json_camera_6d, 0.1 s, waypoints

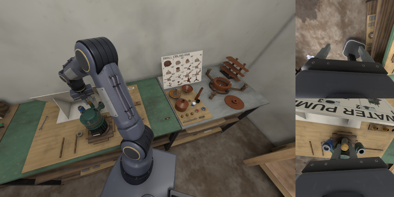R -376 22 703, 0 62 79, 88 -37 29, 24. L -545 568 145, 0 61 79, -3 -79 61, 92. Base. Head -76 52. Camera 792, 0 -62 -78
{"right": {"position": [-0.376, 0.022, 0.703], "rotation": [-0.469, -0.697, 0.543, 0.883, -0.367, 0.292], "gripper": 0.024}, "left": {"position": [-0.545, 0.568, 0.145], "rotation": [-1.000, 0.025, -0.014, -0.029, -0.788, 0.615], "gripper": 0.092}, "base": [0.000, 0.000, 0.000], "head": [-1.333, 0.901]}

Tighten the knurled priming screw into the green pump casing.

{"right": {"position": [-0.375, 0.023, 0.702], "rotation": [-0.024, -0.782, 0.623, 1.000, -0.016, 0.017], "gripper": 0.000}, "left": {"position": [-0.544, 0.569, 0.145], "rotation": [-1.000, 0.025, -0.014, -0.029, -0.789, 0.614], "gripper": 0.092}, "base": [0.000, 0.000, -0.001], "head": [-1.327, 0.901]}
